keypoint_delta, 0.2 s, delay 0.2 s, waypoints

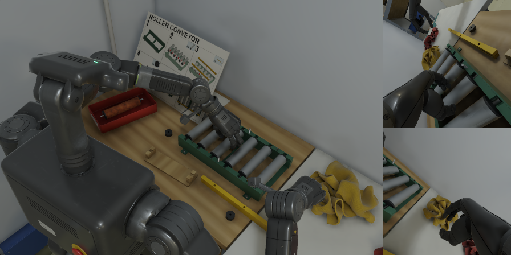R 324 889 553, 25 96 15, 64 -28 72, 26, tips 15 26 124, 23 67 126, 6 67 126, -10 40 66, -21 39 59. L 138 962 840, 19 96 21, -73 0 69, 42, tips 15 -19 124, 24 -75 126, 6 -78 125, -10 -40 62, -21 -39 57. Base. Camera 1026, 1 73 68, 100 -1 0

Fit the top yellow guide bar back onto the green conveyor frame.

R499500500498500497503498504t500499500i500500500m500500500r500500499l500500500 L499467497507500492492500506t500496500i500506500m500504500r500500504l500500503 B500500500
